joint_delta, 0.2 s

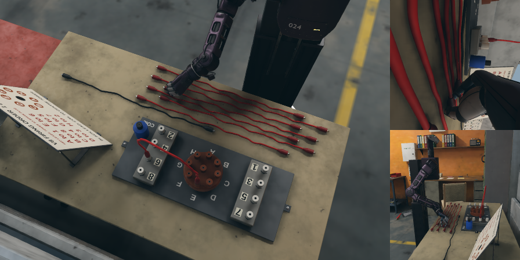R joints -44 13 13 108 -47 -41 27, 185 -418 11, -12 -73 -67, 99 -16 1, 6, tips 13 26 105, 13 52 106, 6 36 62, -8 34 55, -18 33 50. Torso joints 791. Base. Camera 854 -160 1178, -40 -10 -91, -22 98 -1

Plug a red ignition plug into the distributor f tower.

R500500500500500500500494t502523490i504476489m500500497r500500498l500500498 B500500500
